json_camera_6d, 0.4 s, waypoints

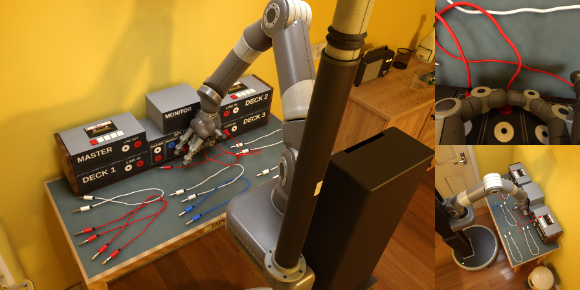R -58 10 1486, -14 68 72, -79 36 -50, 0, tips 0 -12 157, 30 103 172, 0 6 159, -30 101 173. Camera 996, 4 -78 -63
{"arm": {"position": [-0.058, 0.010, 1.486], "rotation": [0.599, 0.637, -0.485, -0.788, 0.359, -0.500], "gripper": 0.000, "thumb": [0.000, -0.012, 0.157], "index": [0.030, 0.103, 0.172], "middle": [0.000, 0.006, 0.159], "ring": [-0.030, 0.101, 0.173]}}

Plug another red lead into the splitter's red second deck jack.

{"arm": {"position": [-0.060, 0.008, 1.486], "rotation": [0.604, 0.641, -0.473, -0.783, 0.365, -0.504], "gripper": 0.000, "thumb": [0.000, -0.008, 0.155], "index": [0.030, 0.096, 0.176], "middle": [0.000, -0.001, 0.155], "ring": [-0.030, 0.095, 0.176]}}
